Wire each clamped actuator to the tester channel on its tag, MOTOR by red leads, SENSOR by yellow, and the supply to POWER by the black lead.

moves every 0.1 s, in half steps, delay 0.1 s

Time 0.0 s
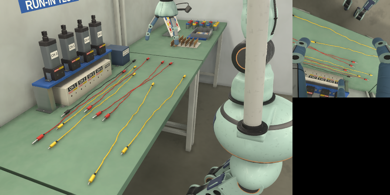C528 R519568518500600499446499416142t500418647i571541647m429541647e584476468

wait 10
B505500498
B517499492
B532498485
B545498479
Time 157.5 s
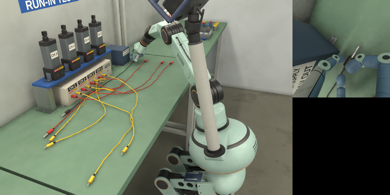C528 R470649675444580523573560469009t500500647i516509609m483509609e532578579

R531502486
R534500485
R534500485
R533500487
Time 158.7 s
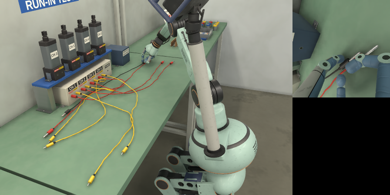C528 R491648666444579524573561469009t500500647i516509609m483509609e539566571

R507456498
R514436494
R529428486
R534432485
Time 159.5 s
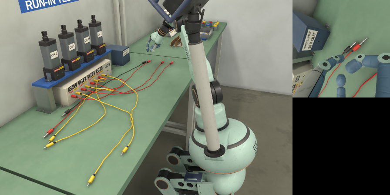C528 R499628662444579524573561469009t500500647i516509609m483509609e543559563

hold
Rt500499500
Rt500488504i504502511m497502511
Rt500461508i518510530m483510530
Rt500437505i541524538m460523538
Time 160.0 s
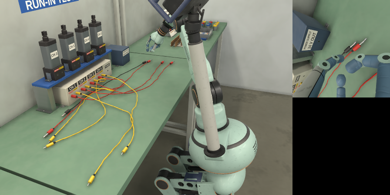C528 R499628663444580523573561469023t500487651i520511621m480511621e543559563

Rt500433496i549528527m452528527
Rt500453491i536521510m464521510
Ri520512499m479512499
Rt500492497
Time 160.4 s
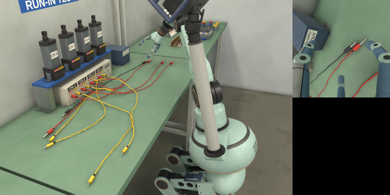C528 R499628663444580523573561469136t500423648i565538648m435537648e543559563

hold
R498502499499500496500t500505500i495497499m505497499
R493508496496494484500t500515500i490494500m511494500
R483514493495488469500t500513500i490494500
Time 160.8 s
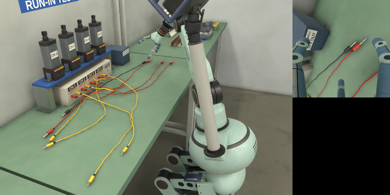C528 R499628662446581523575558469140t500421647i567539647m433539647e543560564

R478522491492484456500t500510500i490494500m510495500
R472528489493482446500t500505500i491495500m510494500
R471528493501484442500t500504500i490495500m510494500
R472530496510486438500t500504500i490495500m510494500
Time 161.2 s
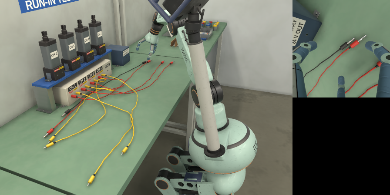C528 R494634660476596513594527478112t500435647i555532647m446531647e534567569

R473530498520490441500t500506500i490494500m510494500
R473530500527492445500t500508500i490494500m510494500
R475526501525492458500t500509499i490494499m510494498
R480520502520494468500t500509499i490494495m510494494
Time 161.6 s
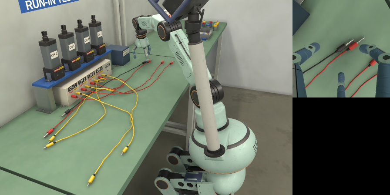C528 R490641660515595527598488486089t500442647i543525647m457524647e523573568

R491510502512498483500t500508500i490494491m510494491
Rt500508500i489493487m512494488
R500502500501500498500t500512495i490494490m510494491
Rt500512492i490494494m510495495
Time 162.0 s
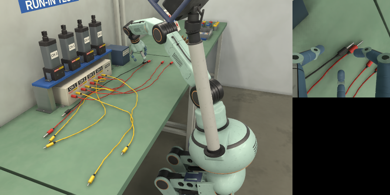C528 R488642661525591534597478487057t500455646i528516635m473516634e520574567

Rt500512489i491495498m508495498
Rt500513490i495497499m505497499
Ri496498500m504498500
Rt500507497m502499500
